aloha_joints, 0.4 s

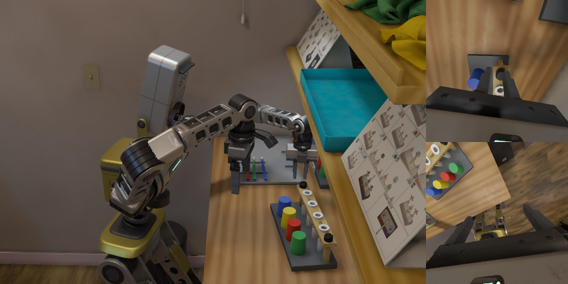R joints 152 33 -118 91 -41 102 -130, 368 -167 1231, 0 0 -100, 0 -100 0, 110. L joints 93 55 -84 90 -89 99 -44, 480 307 986, 0 2 -100, 98 19 0, 26. Torso joints 388. Base. Camera 633 -1291 1932, -26 85 -46, 96 29 -1
[1.622, 0.958, -1.469, 1.579, -1.554, 1.722, -0.762, 0.24, 2.661, 0.584, -2.056, 1.589, -0.708, 1.775, -2.273, 1.00, 0.388, 0.000, 0.000, 0.000]

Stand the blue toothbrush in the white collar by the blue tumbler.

[1.501, 1.368, -1.390, 1.691, -1.356, 1.556, -1.021, 0.24, 2.661, 0.584, -2.057, 1.590, -0.709, 1.774, -2.273, 1.00, 0.388, 0.000, 0.000, 0.000]
